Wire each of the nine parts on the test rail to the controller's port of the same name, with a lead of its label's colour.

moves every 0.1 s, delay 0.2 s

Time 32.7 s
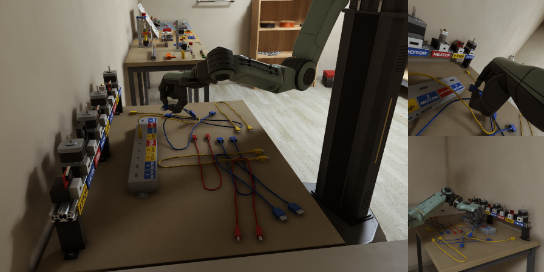C525 R472587495465592519440463571004t522539629i524571632m508554576r487552567e578566517

R494493490515473501500
R493494491515472501500
R493495491516473501500
R494496492516473502500
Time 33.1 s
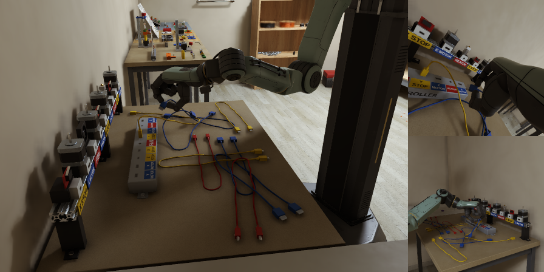C525 R469583491457587524418451530004t522539629i524571632m508554576r487552567e585571522

R495496491516473502500
R495496492516474502500
R495497493515476502500
R494497493513477502500
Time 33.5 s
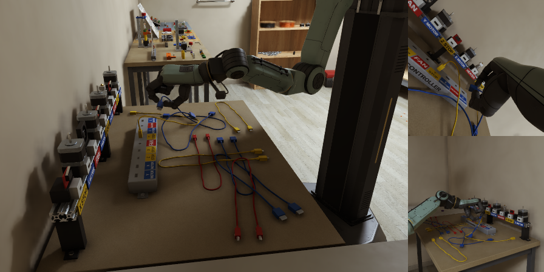C525 R466580487445579526417448482004t522539629i524571632m508554576r487552567e591573528

R495498493512479502500
R495498493511480502500
R495498493510481503500
R495497493510481504500
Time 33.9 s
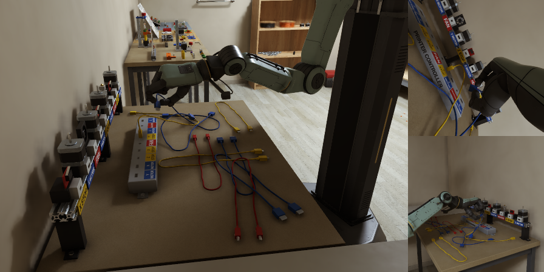C525 R464579484434572522431453445004t522539629i524571632m508554576r487552567e592574532

R495498493510482504500
R495498493509482505500
R495500493509482506500
R495501493510483507500
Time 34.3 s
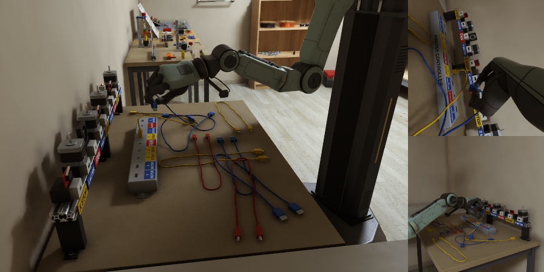C525 R461577480425565513452460422004t522539629i524571632m508554576r487552567e591574534

R496502493510484507500
R497504492510484508500
R497505492510484510500
R496505493510484511500
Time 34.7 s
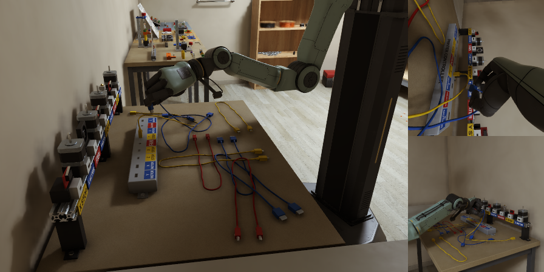C525 R459577476417555502478469407004t522539629i524571632m508554576r487552567e588574535

R496506493510485511500
R495509493509486512500
R494511493509488512500
R491513495506492508500
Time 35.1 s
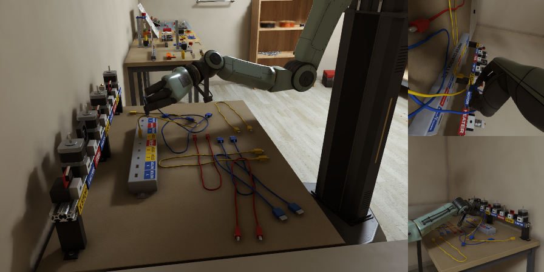C525 R457580472410541489504483402004t522539629i524571632m508554576r487552567e586573536

R490515497503495505500
R493513499
R496507499
R498503499
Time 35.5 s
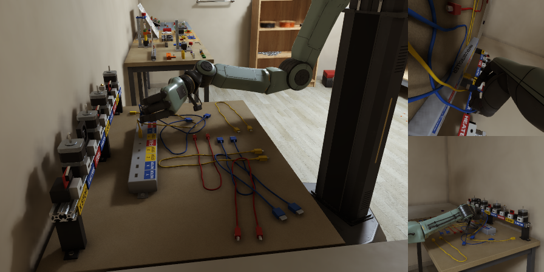C525 R453585470407532482516491402004t522539629i524571632m508554576r487552567e582572535

hold
hold
hold
hold
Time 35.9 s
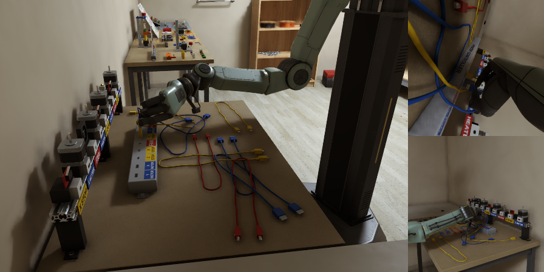C525 R452586470407532481517491402004t522539629i524571632m508554576r487552567e581571535

R501504501499499500500
R501507503497499499500
R501507502
R500504501
R500503500
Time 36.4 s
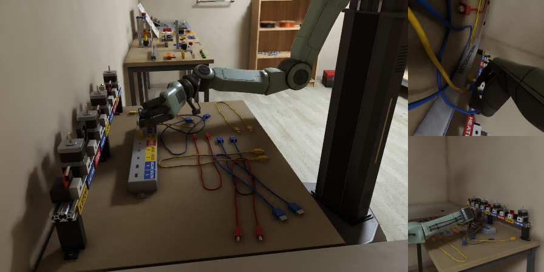C525 R453588470407532480517489402004t522539629i524571632m508554576r487552567e581571536

R500503500
R499502500
R499501499
R499502499
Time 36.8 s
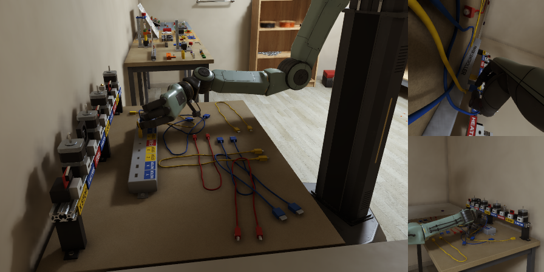C525 R453590470408532480517488402004t522539629i524571632m508554576r487552567e581571536

R499502499
hold
R500503500
R501504500
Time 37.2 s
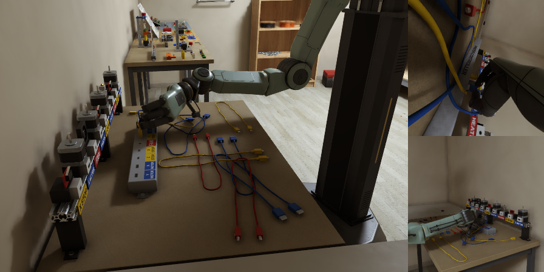C525 R452590470407532480517488402004t521540629i524571632m508554576r487552567e581571536

R501505500
R500505500
hold
hold
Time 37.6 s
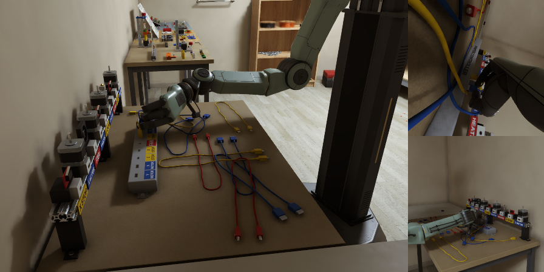C525 R452590470407532480517488402004t521540629i524571632m508554576r487552567e581571536

hold
hold
R501506500
R501507500
R501508500
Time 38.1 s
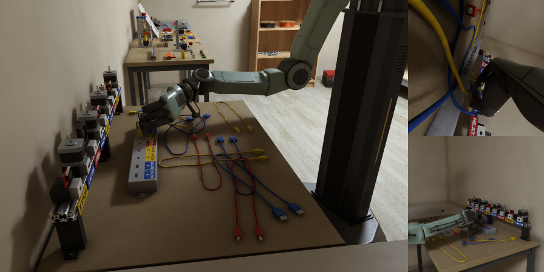C525 R452590470407532480517488402004t521540629i524571632m508554576r487552567e580571536

R501509500
R500509500
R499510500
R499509500
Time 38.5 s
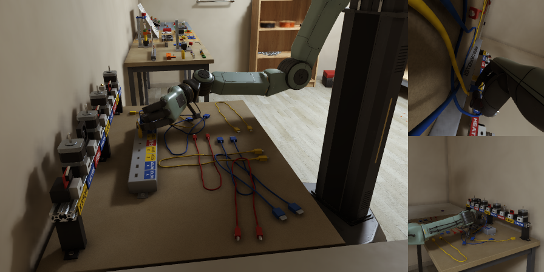C525 R453591470407532480517488402003t520540628i524571632m508554576r487552567e581571536

hold
hold
hold
hold
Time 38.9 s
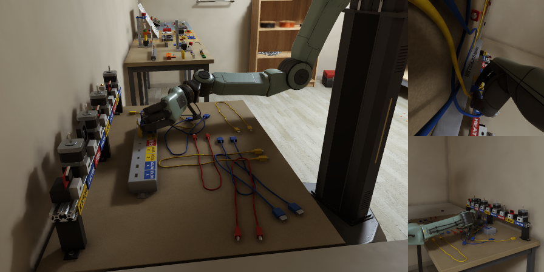C525 R453592470407532479518488402003t519540628i524571632m508554576r487552567e581571536

R498508499500503500500
R498509499500506500500
R498509499501507499500
R498509499501505499500
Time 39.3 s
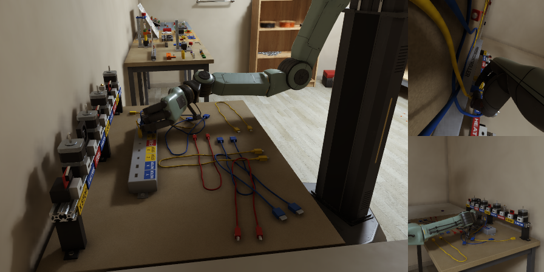C525 R453592470407531481516488402003t519540628i524571632m508554576r487552567e581572536

R498510500501499499500
R499509500500492500500
R499507501500489500500
R499506501500490499500
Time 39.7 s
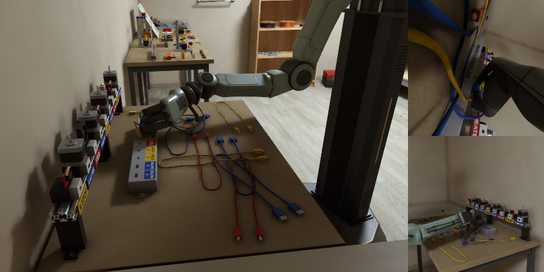C525 R453593470406532485512488401003t517540628i524571632m508554576r487552567e582572535

R499506500500498499500
R500506499500506500500i506475483
R500506499
R500506499501502500500
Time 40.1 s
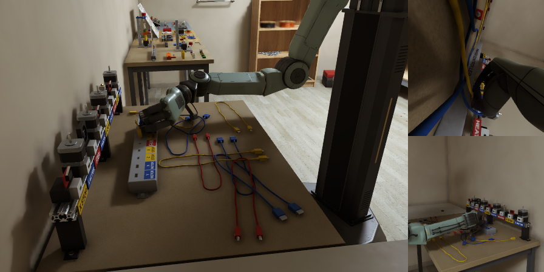C525 R453593470409532475522488403003t517541628i524571632m508554576r487552567e579571536

hold
hold
hold
hold
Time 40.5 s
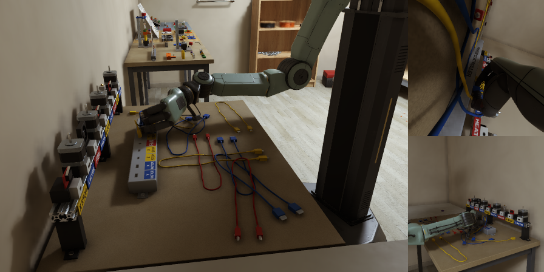C525 R453593470407532480517489402003t517540628i524571632m508554576r487552567e581571536

hold
hold
hold
hold
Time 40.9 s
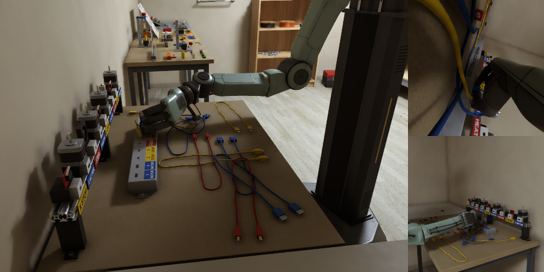C525 R453593470407532480517489402003t517540628i524571632m508554576r487552567e581571536

R499503500t507520490i504479486m500500501r500499502
R500501500t506510496i502490493m500499506r500498505
R500500500t505499500i500502497m500501509r500496509
R500500500t504496501i499506499m500499511r500499507
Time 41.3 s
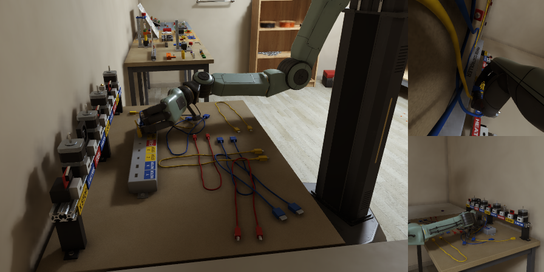C525 R453593470407532480517489402003t518541628i524571632m508554576r487552567e581571536

R500493499504497500500t504495501i499506499m500499508r500499507
R500486499509494501500
R499486500510494501500i499501500r500499503
R498492500508495501500t499500500
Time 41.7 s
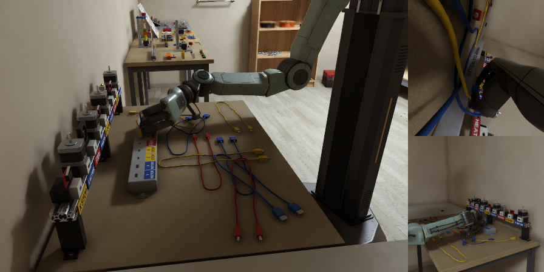C525 R453592470408533479519491402008t522537629i524576630m508552588r487549577e580571536

R498495500505497501500i500499500
Ri500499500
hold
hold
